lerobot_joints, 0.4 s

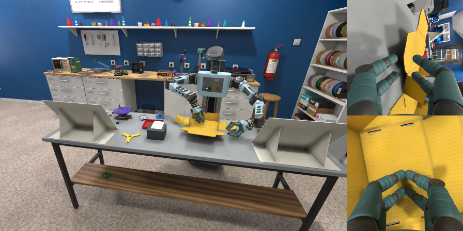R joints 88 35 -96 93 100 -58 63, 513 -29 26, 8 46 -89, 99 -16 0, 0, tips 19 -6 130, 19 7 131, -19 7 130, -19 -6 129. L joints 64 39 -66 49 141 -57 79, 672 188 56, 40 -85 -34, -10 -41 91, 25, tips 19 21 131, 19 -21 131, -19 -21 131, -19 20 131. Torso joints 542. Base. Camera 1760 104 637, -87 -26 -42, -30 96 2
{"right_j1.pos": 88.1, "right_j2.pos": 35.2, "right_j3.pos": -96.0, "right_j4.pos": 92.9, "right_j5.pos": 100.0, "right_j6.pos": -57.5, "right_j7.pos": 63.0, "right_grip.pos": 0, "right_thumb_x.pos": 18.7, "right_thumb_y.pos": -6.0, "right_thumb_z.pos": 130.3, "right_index_x.pos": 18.6, "right_index_y.pos": 7.1, "right_index_z.pos": 130.6, "right_middle_x.pos": -18.6, "right_middle_y.pos": 6.7, "right_middle_z.pos": 129.5, "right_ring_x.pos": -18.6, "right_ring_y.pos": -6.3, "right_ring_z.pos": 129.4, "left_j1.pos": 64.1, "left_j2.pos": 38.9, "left_j3.pos": -65.7, "left_j4.pos": 49.4, "left_j5.pos": 141.2, "left_j6.pos": -56.6, "left_j7.pos": 78.9, "left_grip.pos": 23, "left_thumb_x.pos": 18.6, "left_thumb_y.pos": 20.7, "left_thumb_z.pos": 131.3, "left_index_x.pos": 18.6, "left_index_y.pos": -20.8, "left_index_z.pos": 131.0, "left_middle_x.pos": -18.6, "left_middle_y.pos": -20.7, "left_middle_z.pos": 131.2, "left_ring_x.pos": -18.6, "left_ring_y.pos": 20.5, "left_ring_z.pos": 131.2, "t1.pos": 542.4, "forward.pos": 0.0, "left.pos": 0.0, "turn_left.pos": 0.0}

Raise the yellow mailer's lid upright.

{"right_j1.pos": 87.2, "right_j2.pos": 35.1, "right_j3.pos": -96.2, "right_j4.pos": 92.4, "right_j5.pos": 100.1, "right_j6.pos": -56.9, "right_j7.pos": 62.4, "right_grip.pos": 0, "right_thumb_x.pos": 18.7, "right_thumb_y.pos": -4.6, "right_thumb_z.pos": 129.8, "right_index_x.pos": 18.6, "right_index_y.pos": 3.4, "right_index_z.pos": 129.3, "right_middle_x.pos": -18.6, "right_middle_y.pos": 4.0, "right_middle_z.pos": 128.8, "right_ring_x.pos": -18.6, "right_ring_y.pos": -4.4, "right_ring_z.pos": 129.0, "left_j1.pos": 64.8, "left_j2.pos": 37.0, "left_j3.pos": -67.2, "left_j4.pos": 48.6, "left_j5.pos": 139.2, "left_j6.pos": -55.1, "left_j7.pos": 80.0, "left_grip.pos": 23, "left_thumb_x.pos": 18.5, "left_thumb_y.pos": 21.4, "left_thumb_z.pos": 131.3, "left_index_x.pos": 18.6, "left_index_y.pos": -21.6, "left_index_z.pos": 131.0, "left_middle_x.pos": -18.6, "left_middle_y.pos": -21.0, "left_middle_z.pos": 131.1, "left_ring_x.pos": -18.6, "left_ring_y.pos": 19.4, "left_ring_z.pos": 131.1, "t1.pos": 541.8, "forward.pos": 0.0, "left.pos": 0.0, "turn_left.pos": 0.0}
